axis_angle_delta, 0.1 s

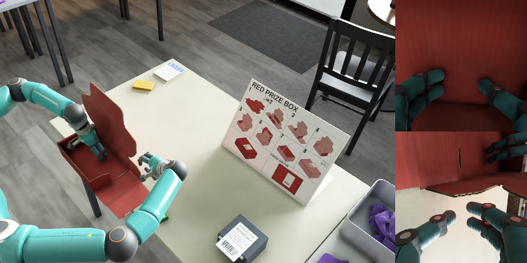R 616 -176 848, 0 79 -61, 0 61 79, 13, tips 0 -15 145, 12 15 147, -12 15 147. L 530 26 821, 18 -4 -98, 2 100 -3, 45, tips 0 32 145, 12 -30 146, -12 -31 147. Base. Camera 163 -921 1913, 49 50 -72, 73 -68 2

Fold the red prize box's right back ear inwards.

right position: 0.0 1.0 -0.3; rotation: -0.09 -0.22 -0.97 0.4; gripper: 1.3; thumb: 0.0 -0.1 0.0; index: 0.0 0.0 0.0; middle: 0.0 0.0 0.0
left position: 0.0 0.0 -1.2; rotation: 0.98 0.13 0.15 0.8; gripper: 5.2; thumb: 0.0 0.0 0.0; index: 0.0 -1.3 0.3; middle: 0.0 0.0 0.0
base: 0.0 0.0 0.0
